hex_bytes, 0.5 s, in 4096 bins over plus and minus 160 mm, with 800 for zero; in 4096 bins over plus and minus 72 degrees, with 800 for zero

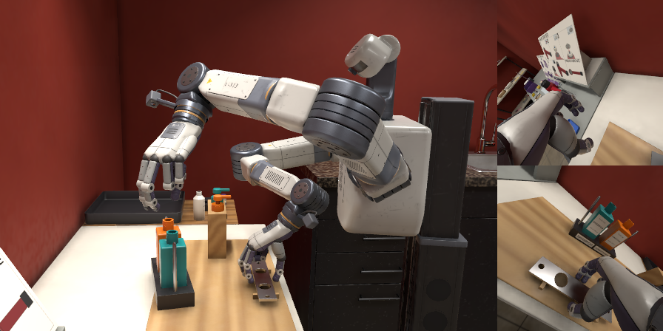R 43 486 1031, -2 100 -1, -100 -3 -9, 46, tips 15 16 125, 24 76 126, 6 76 125, -10 41 66, -21 39 59. L -149 229 801, 0 100 0, 45 0 89, 52, tips 15 -13 124, 24 -81 126, 7 -80 125, -10 -40 66, -21 -39 60. Base. Camera 1317, 0 20 98, 100 -2 0

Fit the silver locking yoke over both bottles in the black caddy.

804800814800800800C407F580E8018007B480080C7E3801800800800800800800800800800800800800758800800800800800800800800800800800800800800800800800800
